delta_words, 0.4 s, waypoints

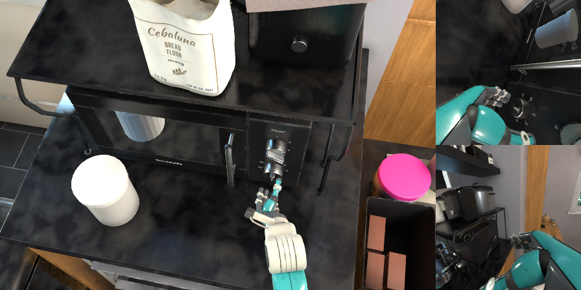R 421 498 228, -82 54 20, 19 -8 98, 63, tips 10 -8 81, 14 69 82, 3 70 83, -8 70 80, -19 69 68. L 55 794 348, 21 0 98, 42 -90 -9, 55, tips 10 1 82, 14 -63 83, 2 -63 83, -8 -64 80, -19 -63 70. Camera 874, -5 87 49, 100 6 0

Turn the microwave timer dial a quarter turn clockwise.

R right 0 tipaway 0 L right 2 down 31 away 12 tipnear 5 tipright 25t500500500i500500500m500500500r500500500l500499500
